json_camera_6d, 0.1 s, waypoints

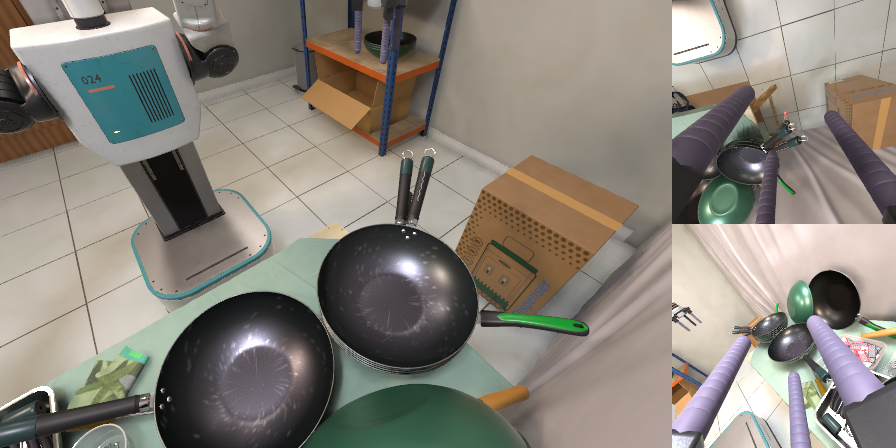R -616 126 278, 99 8 9, 4 48 -88, 77. L 107 -433 760, 1 69 73, 80 -44 41, 94. Camera 668, -1 -68 -73
{"right": {"position": [-0.616, 0.126, 0.278], "rotation": [0.113, -0.873, -0.474, 0.036, 0.480, -0.876], "gripper": 0.077}, "left": {"position": [0.107, -0.433, 0.760], "rotation": [-0.600, -0.574, 0.556, 0.800, -0.443, 0.406], "gripper": 0.094}}

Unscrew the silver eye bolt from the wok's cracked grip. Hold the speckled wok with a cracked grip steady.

{"right": {"position": [-0.575, 0.131, 0.297], "rotation": [0.102, -0.873, -0.476, -0.051, 0.474, -0.879], "gripper": 0.056}, "left": {"position": [0.112, -0.427, 0.763], "rotation": [-0.598, -0.571, 0.562, 0.802, -0.430, 0.416], "gripper": 0.054}}
